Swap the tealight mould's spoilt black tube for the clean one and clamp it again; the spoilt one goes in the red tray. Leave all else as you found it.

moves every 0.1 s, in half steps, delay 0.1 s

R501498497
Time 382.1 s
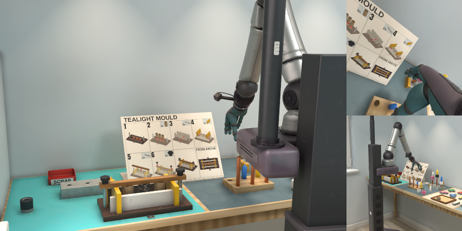C511 R561592619500600500486500599096t515488623i521606624m504606625r487607622l472604602e578461555

hold
Ri501500500r500489501l500498501
Ri502500500m501500500r500458494l502476507
Ri502500500m502500500r502437467l506446496
R504500499m502500500r503451448l507440468
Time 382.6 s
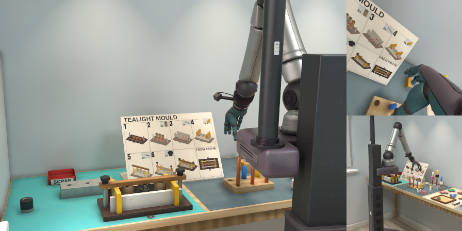C511 R561592619500600500486500599096t515488623i523605624m505606625r487575620l473588608e578461554

Rl505463455
Rl501490466
Rl500500486
Rr500500495l500501494
B500504500
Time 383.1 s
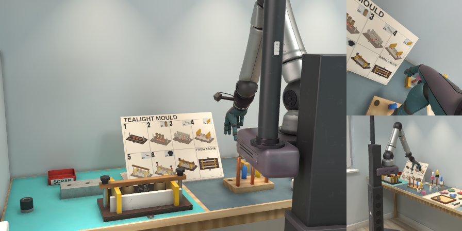C511 R561592619500600500486500599096t515488623i523606624m506606625r490540570l478538563e578462555

B498515500
B496530500
B495544500
B494553501
B493559501
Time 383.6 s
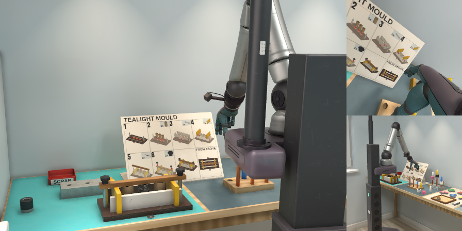C511 R548592615500600500486500599096t515488623i523606624m506606625r490540566l479539560e568461552

B493559501
B494555500
B495546500
R506498500 B496535500
B498521500
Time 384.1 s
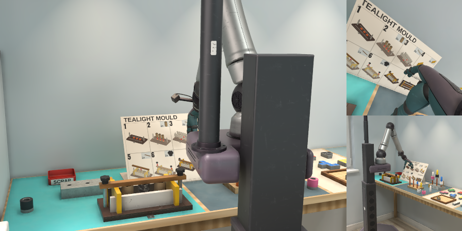C511 R520592608501600500485500599096t515488623i523606624m506606625r490540566l479539560e539462544

hold
hold
hold
hold
hold
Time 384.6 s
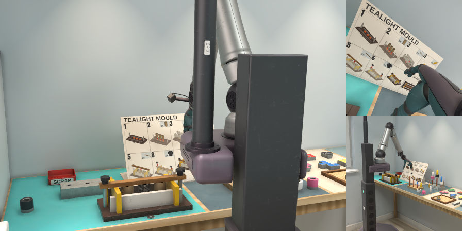C511 R518592608500600500486500599096t515488623i523606624m506606625r490540566l479539560e535461543

hold
hold
hold
R496506478500506500500t500503501i500496501m500496500
R490512455500512500500t500512501i500485501m500488500
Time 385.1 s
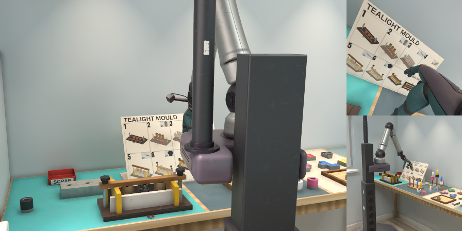C511 R517592607500600500485500599096t515488623i523605624m506606625r490540566l479539560e534461543

R482522423500518500500m500488500
R477528404500524500500t500512500i501489500m500488500
R474532390500528500500t500511500i501489500m500488500
R472536384500530500500t500513500i500488500m500488500
R476536387500530500500t500513500i500489500m500488500
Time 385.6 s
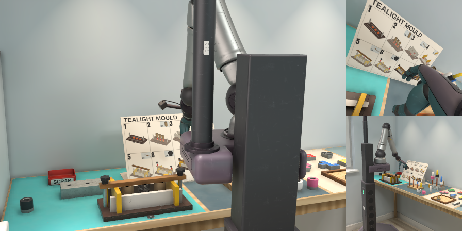C511 R513598591500600500500500600064t515506624i524584626m506587625r490540566l479539560e524462537

R479536397500528500500t500510500i500495500m500495500
R485532420500524500500t500503500i500497500m500495500
R491530441500518500500t500502500m500496500
R496520467t501509499i499493499m500494499r500501499l500500499
Rt500502500i500499500m500499500r500501500
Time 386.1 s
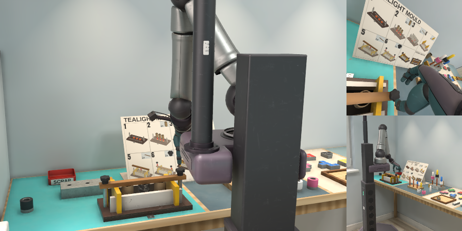C511 R509604573500600500518500598044t515517624i524576626m506576625r490540566l479539560e511466529

hold
hold
R502500499l500500501
hold
R502510499
R500526500r500499500
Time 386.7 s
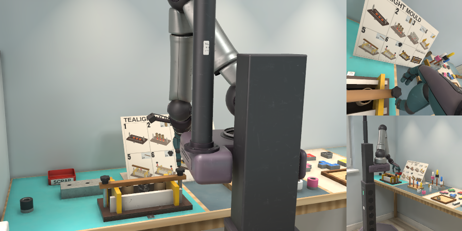C511 R509605572500600500519500598041t515519624i524575626m506576625r490541566l478539560e509467529

R500540500
R500542500
R500532500
R502518499
hold
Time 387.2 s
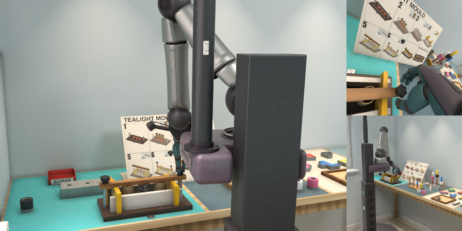C511 R508612572500600500519500598041t515519624i524575626m506576625r490540566l478539560e503473534

hold
Rt500505500i500494500m500495500
hold
Rt500505500i500494500m500495500
Rt500504500i500494500m500495500
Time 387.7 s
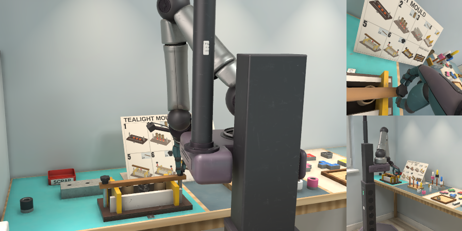C511 R508613572500600500519500598033t515523624i524570626m506571625r490540566l478539560e502474535

Rt500504500i500494500m500495500
Rt500504500i500499500m500495500
Rt499500500i500497500m500499500
Rt500510497i499492498m500495498r500500499l501500499
Rt502521494i498487496m500490496r500500497l501500497
Rt503528490i497483494m500486494
R504500499500484500500r500500497l501500497e516498526
R504500499500456500500t503528490m499486494r500500497l501500497e546498568
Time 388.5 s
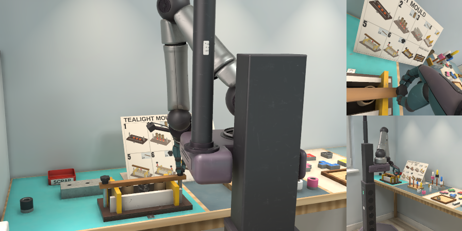C511 R508613572500600500519500598023t515527624i524566626m506566625r490540564l479539558e502474535

R504498499500428500500t503527490i498483494r500500497e576498602
R502498499500408500500m499487495r500500497l500500498
R501498497501398502500t501528490r500500497l500500498
R501498497501404502500t500519494i498489497m500492497r500500499
R503498497501432502500t500505499i499498500m500499500r500500501l500500501
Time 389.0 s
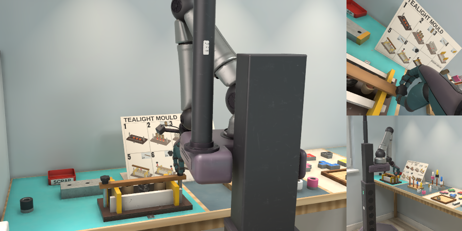C511 R508613572501600500472500596023t517527624i524565626m506564625r491540559l479539554e514474551

Rt500499500i500502500m500502500
Rt500497500i500503500m500504500
R501500497t499494500i500506500m500506500r500500501
Rt498494500i500506500m500506500r500500503l500500502
Rt498497500i500503499m500503500r500501504l500500503
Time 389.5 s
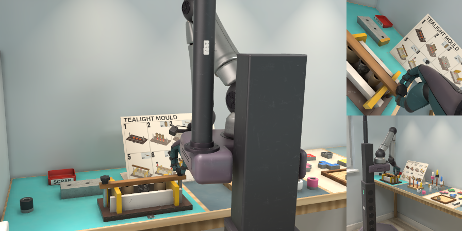C511 R508613572500600500445500584031t518524624i524570626m506569625r491539561l479539555e521474558

hold
Rt499501500i500499500r499500502l500500502
Rr499500502l500500502
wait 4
R503498497
hold
hold
R504498499
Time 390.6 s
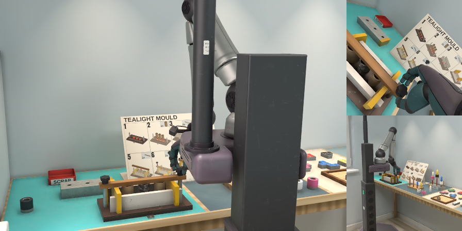C511 R508613572500600500445500584036t516521624i524572626m506572625r490540566l478539559e521474558

hold
R504498499
hold
R502498499
R498498507
R497500516
R505500526
R512500532
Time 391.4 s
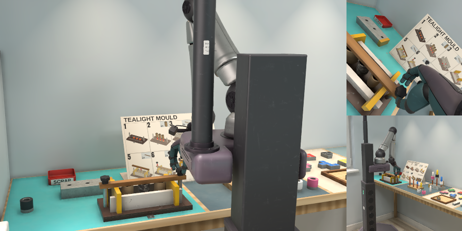C511 R508613574500600500445500584037t516520625i524572626m506572625r490540566l478539559e521474558

R508498540t498502500
R496498542t498504500
R478498538t498506499
R465498526t500508499
R457498505t503509499
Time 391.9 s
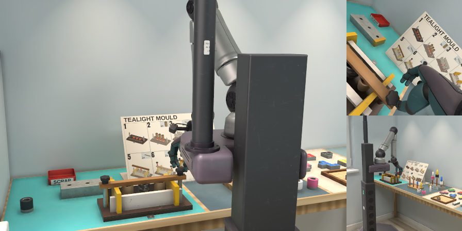C511 R508613581500600500446500584041t511517625i524572626m506572625r490540566l478539559e524474559

R458498484t506508499
R469498462t508505500
R488500451t509499501
R510500452t507495502
R528500460t504492502
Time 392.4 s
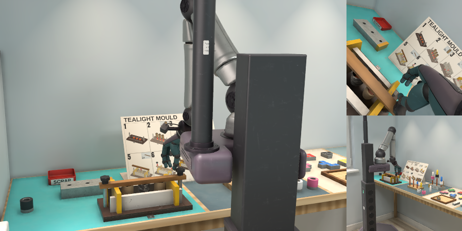C511 R501612577500600500445500584026t517531623i524572626m506572625r490540566l478539559e519473555

R540500477t501489502
R547500493t497488502
R545502511t494489501
R535500525t491493500
R516500537t490498500
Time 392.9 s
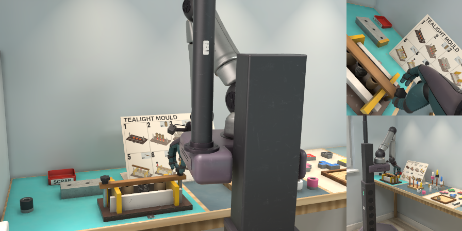C511 R508612575500600500446500584041t522516625i524572626m506572625r490540566l478539559e521473557

R497498539t492503499
R480498537t494505499
R467498525t497508499
R458498507t500509499
R458498485t504510500
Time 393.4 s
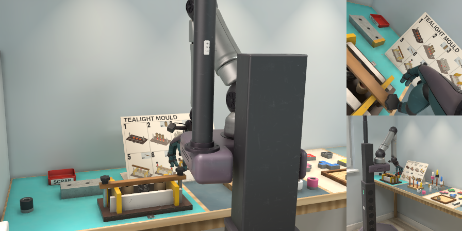C511 R506613582500600500446500584042t507515624i524572626m506572625r490540566l478539559e524473558

R470498464t508508500
R488500451t511503501
R509500450t511497502
R529502457t508491502
R542502474t504487503
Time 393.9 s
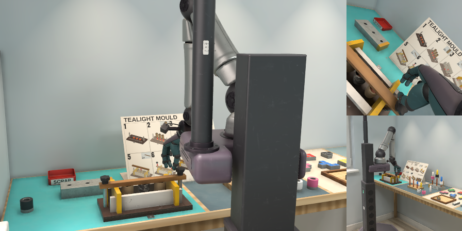C511 R501612576500600501445499584024t518533622i524572626m506572625r490540566l478539559e519473554

R548502491t499485502
R544500509t494487502
R533500526t492491501
R516500537t490497500
R498498541t491501500
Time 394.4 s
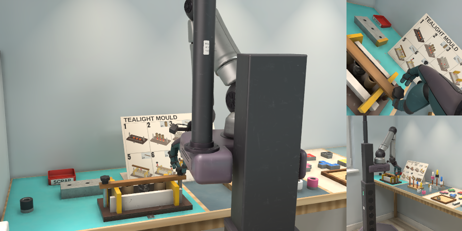C511 R509612576500600500446500584044t520514625i524572626m506572625r490540566l478539559e523473557

R480498537t493505499
R467498525t496508499
R457498505t500510499
R458498485t504510499
R470498464t509509500
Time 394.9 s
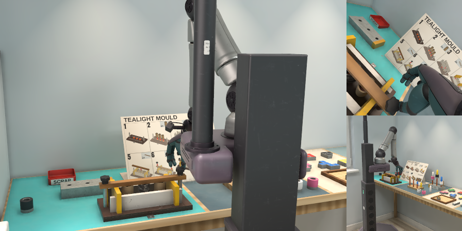C511 R504612582500600500446500584039t505518623i524572626m506572625r490540566l478539559e523473557

R488498451t512504501
R509500450t511497502
R529502457t508491502
R542502474t504487503
R548502491t499486502
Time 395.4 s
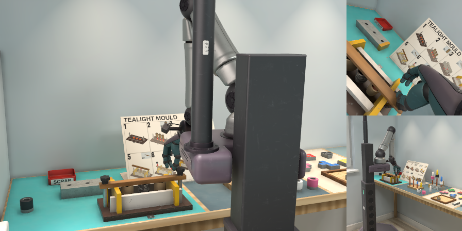C511 R503612574500600501445500584026t522531623i524572626m506572625r490540566l478539559e519472554

R542500510t494487502
R533500526t492491501
R516500537t491497500
R498498541t491502499
R480498537t492505499
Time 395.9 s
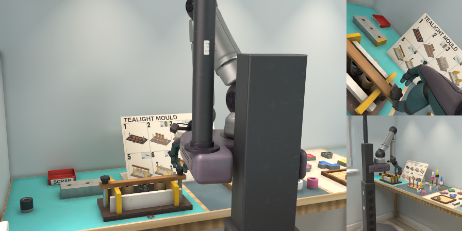C511 R509612579500600500446500584046t516512625i524572626m506572625r490540566l478539559e524473558

R467498527t496508499
R457498505t500510499
R458498484t504511500
R467498463t508509500
R485498448t512503501
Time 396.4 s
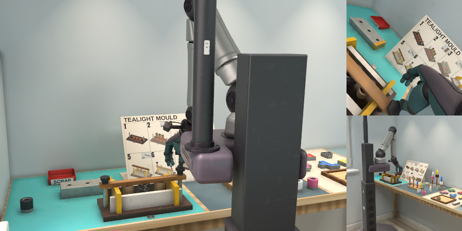C511 R502612581500600500445500584032t505525623i524572626m506572625r490540566l478539559e522473556

R505500438t511496502
R525502442t508491502
R546502464t504489502
R554502484t500490502
R542500499t497496501
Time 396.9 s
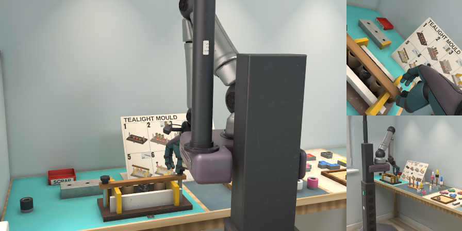C511 R506612572500600501445500584036t519521625i524572626m506572625r490540566l478539559e520473555

Rt496499500
hold
Rt498501500
Rt499501500
hold
R503498497500522500500
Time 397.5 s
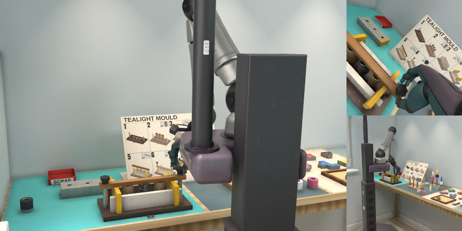C511 R509612572500600500446500584036t515521625i524572626m506572625r490540566l478539559e521473556

R501498497500550500500
R501498497500576500500
R501498497500588500500
R501498497500592500500
R501498497500592500500t500502500i500498500m501499500
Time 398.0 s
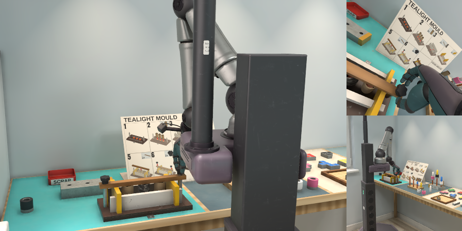C511 R509612572500600500483500599036t515521625i524572626m506572625r490540566l478539559e513473549

R500498496500574500500t500506500i500494500m501495500
Ri500494500
R501500497500520500500t500506500i500494500m500495500
Rt500506500i500498500m500499500
Rt500507498i499495499m499497499
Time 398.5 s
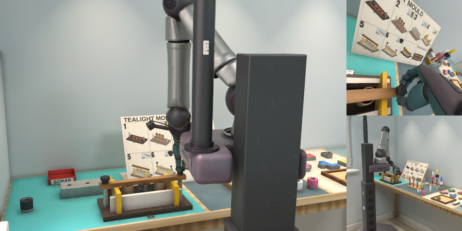C511 R509612572500600500523500597026t515526625i524568626m507568626r490540566l478539559e506472539

Rt502517495i498490497m499492497r500500498l501500498
Rt503527490i498485495m499487495r500500497
Rt503528490i498484495m500487495l501500497
R504498499500480500500t503529489i498484495m500486495r500500497
R504496499500452500500r500500497l501500498
R504496499500426500500m499487495r500500497l501500498
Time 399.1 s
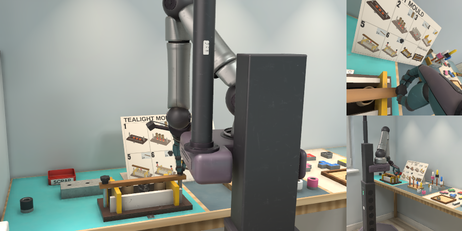C511 R509612572500600500518500598023t515528624i524566626m507566625r490540562l479539556e506473539

R502496499501410502500r500500497l500500498
R502496499501402502500
R501496497499398503500r500501497l500501498
R501494497499396503500
R501494497499394503500
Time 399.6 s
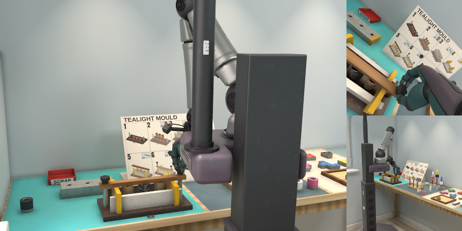C511 R509612572501600500455501589023t515528625i524566626m506566625r490540558l479540553e516473551

R501494497501394502500r500501499l500501499
R501494497501396502500
R501494497501398502500
R503494497501400502500r500501499l500501499
R504496499501398502500e531506514
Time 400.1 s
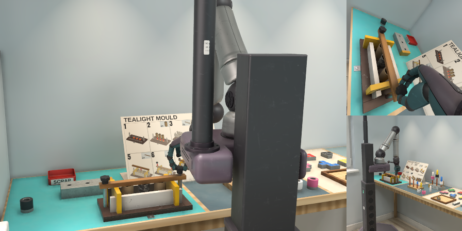C511 R508611572500600500407500536023t514528624i524566626m506566625r490541557l478541552e536472562

R506498498500394500500
R505500496499402498500r499501499
R506500493499432498500
R507500495
hold
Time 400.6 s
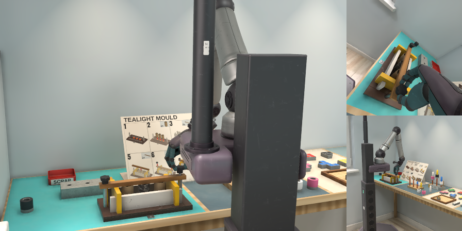C511 R508611572500600500404500473023t514528624i524566626m506566625r490543556l478542551e538473564

hold
hold
R507482502500504500500
R514466510500508500500
R538464527500516500500
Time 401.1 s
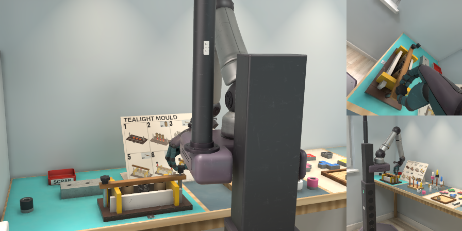C511 R509610572500600500404500472023t514528624i524566626m506566625r490543556l478542551e538473564

R559476544500524500500
R580504560500534500500
R584530565500542500500
R571568555499546498500
R552596538499548498500
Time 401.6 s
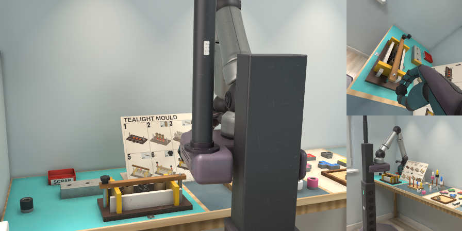C511 R521609583500600500400500493023t514528624i524566626m506566625r490543556l478542551e543472564

R534612522500544500500
R521614509500540500500
R510602503502532499500
R504586499502524499500
R501566497502514499500
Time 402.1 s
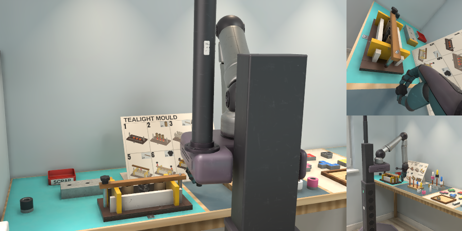C511 R527631587500600499402500521023t514528624i524566626m506566625r490543556l478542551e550490581

R501548497t503522493i498488497m500490497
R501528497t501508498i499496499m500496499
R501512497t500499500i500501500m500501500
Rt500497500i500503500m500503500
Rt500496500i500505500m500505500
